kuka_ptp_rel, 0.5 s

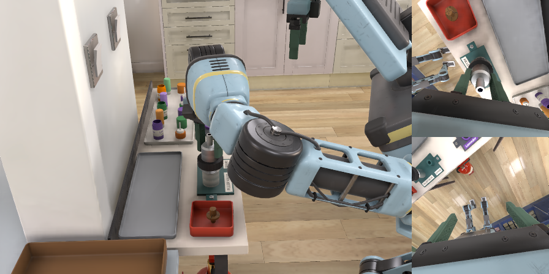R joints 163 31 -82 96 -52 111 -105, 412 -132 1131, 0 0 -100, 0 -100 0, 110. L joints 143 28 -92 86 -74 99 -51, 556 140 962, -1 1 -100, 94 -34 -1, 40. Torso joints 284. Base. Camera 255 940 1477, 31 -81 -49, -94 -34 -3

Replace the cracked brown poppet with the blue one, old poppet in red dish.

L: PTP_REL {A1 -0.56, A2 0.22, A3 -0.24, A4 0.71, A5 -0.41, A6 -0.69, A7 0.34}
L: GRIP(75.1)
